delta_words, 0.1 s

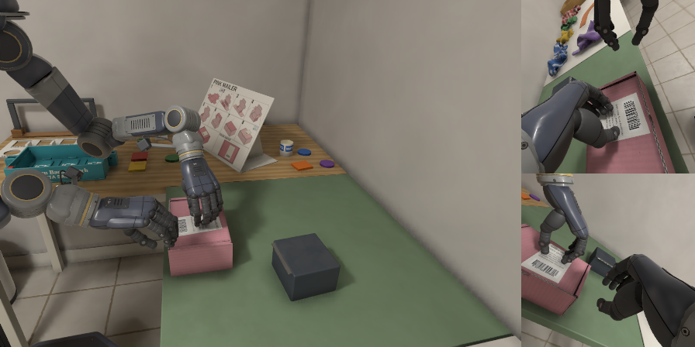R -180 418 516, 42 90 14, 87 -44 22, 24, tips 16 27 124, 21 66 125, 4 66 125, -12 67 121, -27 68 109. L -136 458 654, 0 100 0, -48 0 87, 30, tips 15 -24 124, 21 -69 125, 4 -69 125, -13 -70 122, -27 -72 109. Base. Camera 554, 2 45 89, 100 -4 0

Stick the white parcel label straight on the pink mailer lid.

R left 1 up 1 tipaway 0 open 1t500500500i500500500m500499500r500500500l500500500 L left 15 up 2 near 4 tipaway 0 close 1t500500501i500500500m500500500l500500500 B500500500
